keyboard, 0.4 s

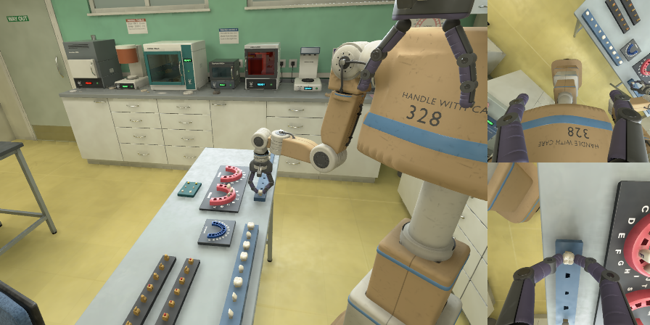R 51 639 964, -2 100 0, -98 -2 18, 14, tips 0 -16 146, 0 15 146. L 253 103 425, 0 100 0, -65 0 76, 126, tips 0 75 146, 0 -74 147. Base. Camera 679, -1 46 89, 100 3 0

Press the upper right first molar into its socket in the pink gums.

R> r7 s1 x14 thumb 0 14 -9 index 0 -18 -15
